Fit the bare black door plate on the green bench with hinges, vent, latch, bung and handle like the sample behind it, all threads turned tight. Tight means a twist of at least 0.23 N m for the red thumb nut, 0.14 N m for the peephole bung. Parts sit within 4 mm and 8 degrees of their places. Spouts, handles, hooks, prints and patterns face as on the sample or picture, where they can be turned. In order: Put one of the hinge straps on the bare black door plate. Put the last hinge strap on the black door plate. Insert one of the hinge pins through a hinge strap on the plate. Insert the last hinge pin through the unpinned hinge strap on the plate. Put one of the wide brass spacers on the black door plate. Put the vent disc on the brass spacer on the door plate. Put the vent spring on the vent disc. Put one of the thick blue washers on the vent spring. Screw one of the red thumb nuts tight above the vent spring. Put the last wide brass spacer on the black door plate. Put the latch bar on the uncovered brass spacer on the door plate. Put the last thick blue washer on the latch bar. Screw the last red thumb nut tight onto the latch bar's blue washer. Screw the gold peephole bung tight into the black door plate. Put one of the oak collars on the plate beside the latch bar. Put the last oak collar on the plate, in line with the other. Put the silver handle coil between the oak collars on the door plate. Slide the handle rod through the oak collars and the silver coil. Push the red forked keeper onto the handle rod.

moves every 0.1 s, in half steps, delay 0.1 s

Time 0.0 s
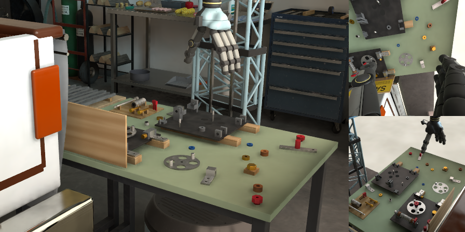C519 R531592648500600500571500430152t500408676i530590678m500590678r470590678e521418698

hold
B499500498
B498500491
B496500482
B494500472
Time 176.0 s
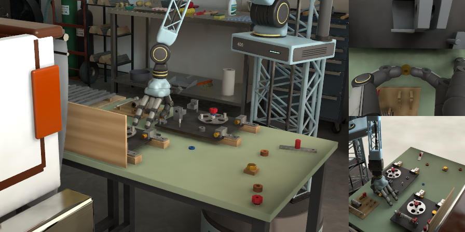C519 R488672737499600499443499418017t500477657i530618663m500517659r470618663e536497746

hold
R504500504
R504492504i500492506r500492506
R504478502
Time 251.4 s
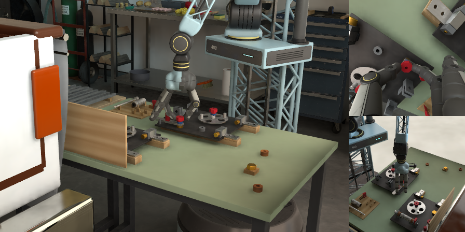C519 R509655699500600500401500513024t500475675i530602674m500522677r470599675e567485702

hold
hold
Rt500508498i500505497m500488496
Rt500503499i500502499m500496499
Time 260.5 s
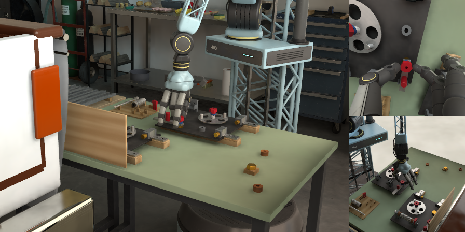C519 R509655699500600500455500411032t500471676i530597676m500526678r470597675e550477713

Rt500495500i500522486m500505500r500517490
Rt500499500i500518487m500502500r500516489
R500492502r500513490
R500484502i500508493r500511492
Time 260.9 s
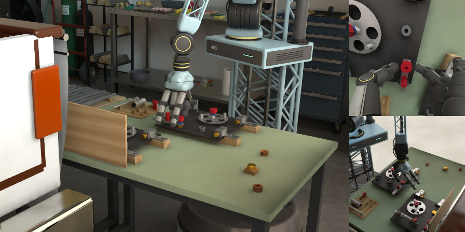C519 R509654699500600500455500411040t500467676i530619661m500530678r470618663e551477713

R500476500i500505496
R500472500r500503497
R500474500
R500480500
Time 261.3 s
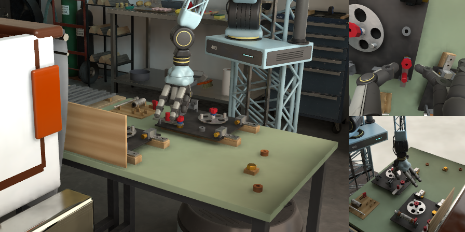C519 R509648699500600499455499411040t500467676i530625657m500530678r470624658e555474716

R500490500
hold
hold
hold
hold
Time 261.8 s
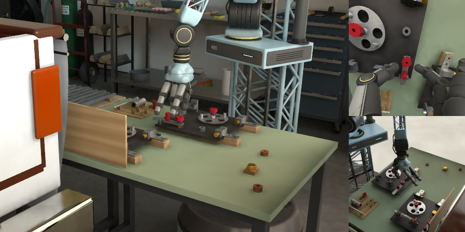C519 R509647699500600500455500411040t500467676i530624657m500530678r470624657e556473717

Rt500497501m500503501
Rt500484505m500517504
Rt500461506m500537505
Rt500447500m500551500
Rt500454495m500542496
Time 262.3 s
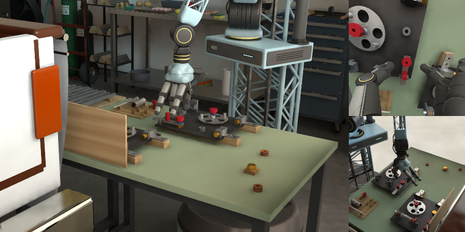C519 R509647699500600500455500411105t500436682i530624657m500564683r470624657e556473717

Rt500470494m500526495
Rt500488496
Rt500495498
hold
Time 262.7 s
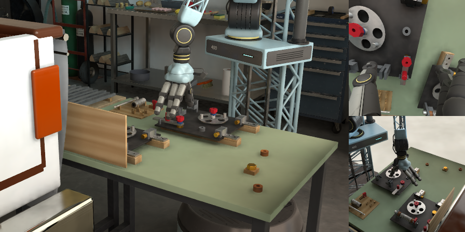C519 R509647699500600500455500411152t500409677i530624657m500590678r470624657e556473717

R502498496t500502499m500497499
R508494488500502500500t500506500m500493500
R515492478500504500500t500509500m500491500
R521492468500506500500t500510500m500490500
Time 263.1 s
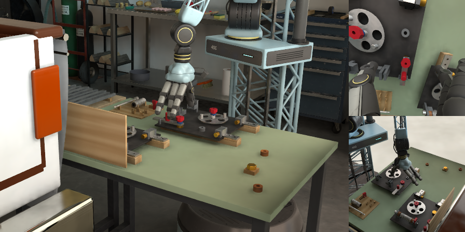C519 R511646696500600500454500411146t500414676i530624657m500583679r470624657e559473716

R523492465500508500500t500510499m500490499
R523494463500508500500t500508499m500490499e542508483
R525496463500508500500t500507500m500490500
R525496461500508500500t500506500m500490500
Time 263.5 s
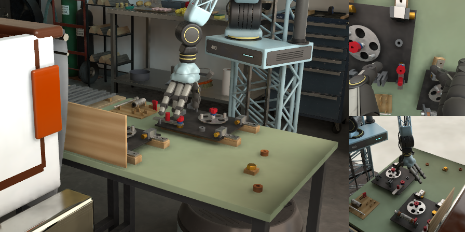C519 R516645688500600500448500414123t500424676i530624657m500570678r470624657e568474713

R525496463500508500500t500507500m500489500
R525498463500508500500t500507500m500488500
R525498461500508500500t500508499m500488500
R525498461500508500500t500508499m500488500
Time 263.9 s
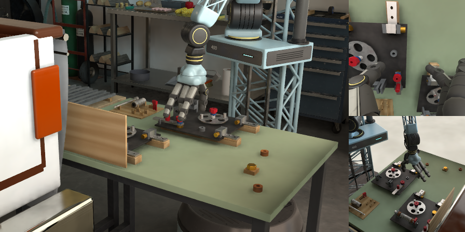C519 R521644680500600500443500418101t500432676i530624657m500557678r470624657e575476710

R525498461500508500500t500509500m500488498
R527500461500508500500t500509500m500488493e532514487
R525502461498508500500t500509500m500489488e532514487
R525500463498508500500t500509500m500490485
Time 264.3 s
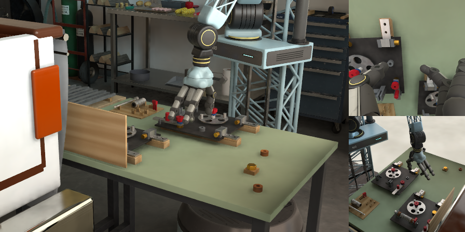C519 R527644671500600500438500422076t500442676i530624657m500541671r470624657e582479707

R525500463500506500500t500509500m500490489
R525500461500506500500t500510496m500491494
R525502461500508500500t500511491m500497498
R525502461500508500500t500512486m500497499
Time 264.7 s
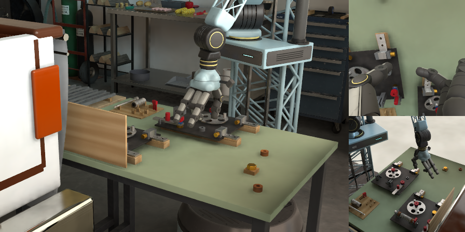C519 R533644662500600500434500425053t500454673i530624657m500530660r470624657e589482705

R525502463498508500500t500511485m500498499
R525502463498508500500t500510490m500498500
R525502463500508500500t500508495e528520487
R525504461500508500500t500498504i500499501m500494498r500498502e530522487
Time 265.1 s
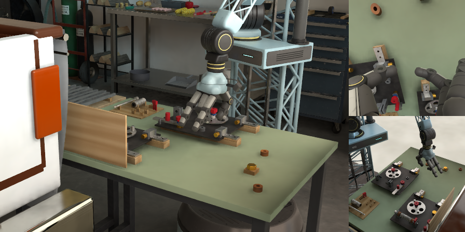C519 R538645654500600500429500429038t500467658i530624657m500529660r470624657e594486702

R527506461500508500500t500494504i500500499m500499500r500501500e526520487
R523504463498508500500t500498499e522518489
R523504463498508500500t500503497i500501499
R525506463500508500500
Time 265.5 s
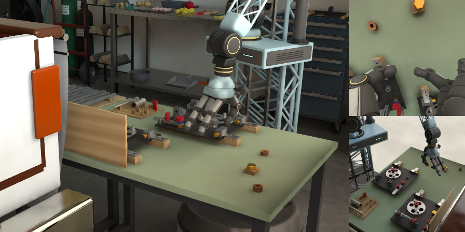C519 R544646646500600500425500434039t500465659i530624657m500527660r470625656e600490700

R527504461500506500500
R525506463500506500500t500504500m500501500
R525506463498508500500t500503500
R525508461498508500500e520524488
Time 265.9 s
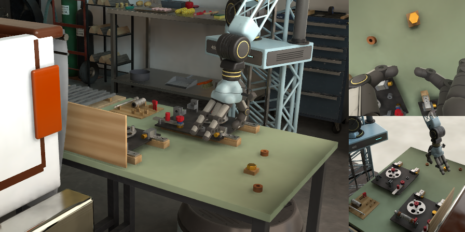C519 R550648637500600500421500438036t500469658i530625657m500528660r470625656e604495697

R525508463500508500500e522528487
R523508463500508498500e518526486
R523510463498508500500
R525512463498508500500
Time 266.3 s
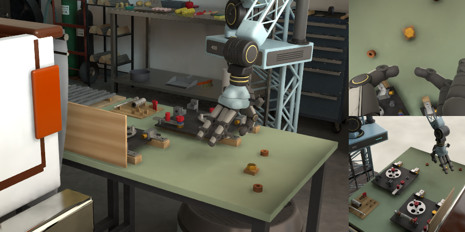C519 R555650629500600500418500443035t500469658i530625657m500528660r470625656e609501694

R525514463500508500500
R523514463500508500500
R523516465500508500500
R523518467498508500500
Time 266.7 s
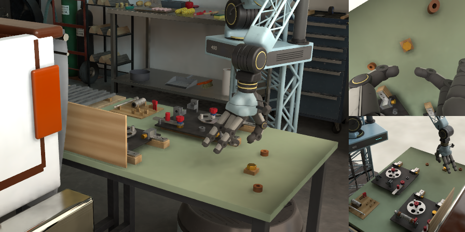C519 R561653621500600501414500449035t500470658i530625657m500528660r470625656e612507691

R521522468498506500500
R519526470498506500500
R517524476500506500500e510532486
R512520482500506498500e510528488
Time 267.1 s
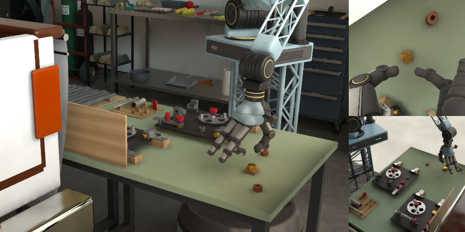C519 R565659614500600501412500453035t500470658i530625657m500528660r470625656e615514688

R506514490e504516494
R502506496498502500500e500504498
hold
hold
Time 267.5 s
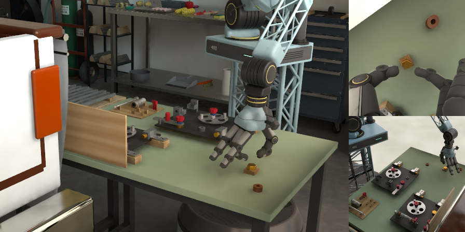C519 R566660613500600500411500455035t500470658i530625657m500528660r470625656e615516687

hold
hold
R500508500
R500516500
R498524500
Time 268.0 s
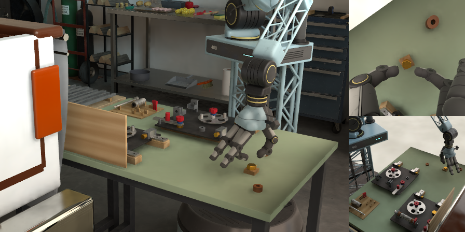C519 R566662613500600500411500455035t500470658i530625657m500528660r470625656e615517687

R498526502
R500526502
R500524500
R500516500
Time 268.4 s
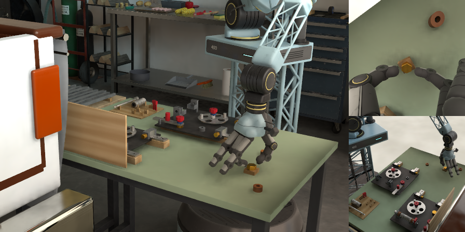C519 R566667613500600500411500455035t500470658i530625657m500528660r470625656e614521685

R500510500
hold
hold
Rt500501500m500499501
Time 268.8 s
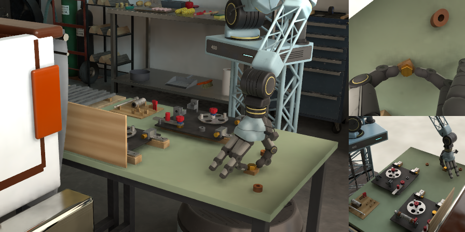C519 R566669613500600500411500455035t500470658i530625657m500528660r470625656e614521684

Rt500504500m500496501
Rm500495500
Rt500504500m500495500
Rt500504500m500495500
Rm500495500
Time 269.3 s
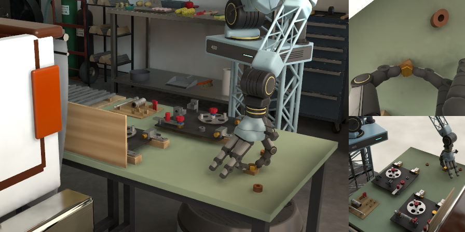C519 R566669613500600500411500455026t500474658i530625657m500523660r470625656e614521684

Rt500503500m500495500
Rt500500499m500498499r500499501
Rt500503498i500495504m500493497r500496503
Rt500506496i500493506m500489494r500493506
Rt500507496i500493506m500488493r500493506
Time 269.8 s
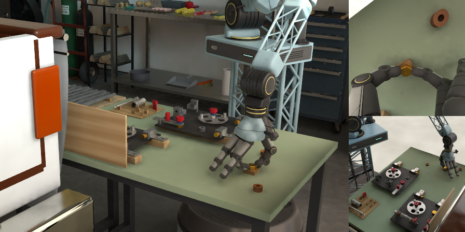C519 R566669613500600500411500455021t500475658i530621660m500520660r470621660e614521684

Rt500508496i500492506m500487494r500492506
Rt500508497i500492506r500492506
Ri500492506r500492506
Ri500492505r500492505
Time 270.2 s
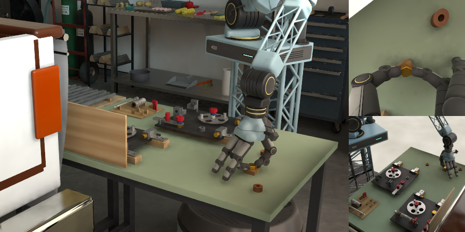C519 R566669613500600500411500455020t500476657i530612667m500519659r470612667e614521684

Ri500492505r500492505
R500494500i500492505r500492505
R498488502i500492505m500487494r500492505
R498478504
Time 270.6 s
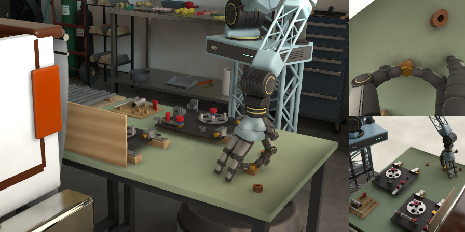C519 R566668613500600500411500455020t500476657i530603673m500519659r470603673e614521685

R496468508500498500500e506480512
R489460524500492500500
R481458544500484500500
R471460561500480500500
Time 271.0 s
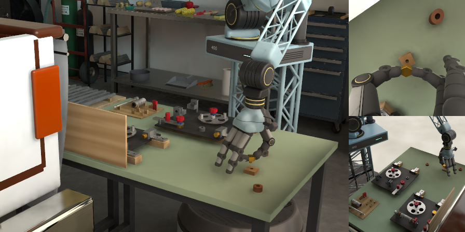C519 R563660618500600499414500449020t500476657i530599675m500519659r470599675e613512688

R464468577502476500500e475438527
R462478585502472500500e469442527
R460486589500472500500e463444525
R458490589502474500500
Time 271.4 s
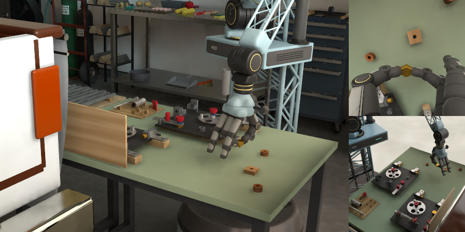C519 R555655636500600499426499433020t500476657i530599675m500519659r470599675e606499695

R460490589502474500500
R460494589502472500500
R460496591502472500500
R458498589502472500500e443462525
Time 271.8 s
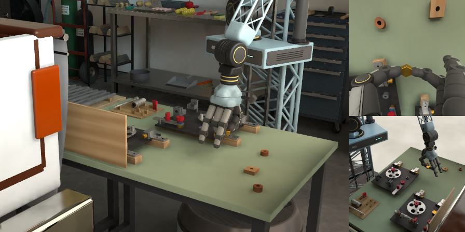C519 R545654658500600500443500418020t500476657i530599675m500519659r470599675e593488700

R458498589502474500500e441466525
R460500589502474500500e435468524
R460504589500474500500e427470524
R460508587500474500500e423478522
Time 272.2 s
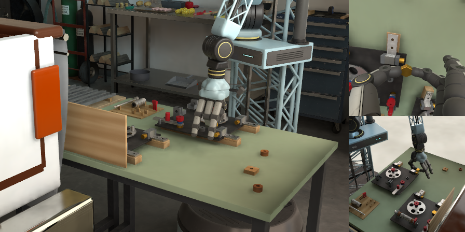C519 R537654674500600499459499409020t500476657i530599675m500519659r470599675e578480706

R464510581502474500500
R471510563502480500500
R479510546502486500500
R489506526502492500500
